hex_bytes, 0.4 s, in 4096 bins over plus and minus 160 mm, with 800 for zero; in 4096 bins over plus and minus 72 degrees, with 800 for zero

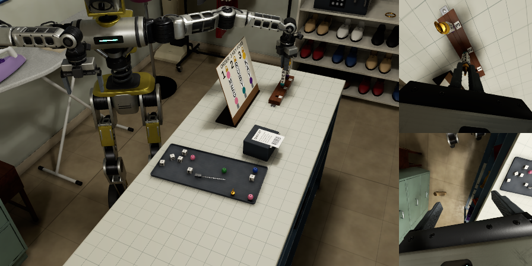R -451 780 1199, 0 100 0, 100 0 6, 110. L 375 969 1638, 0 100 0, 38 0 -92, 14. Base. Camera 1113, -2 64 77, 100 4 0

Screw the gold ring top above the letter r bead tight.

800800800800800800000800800800802804D4AEB3800800800
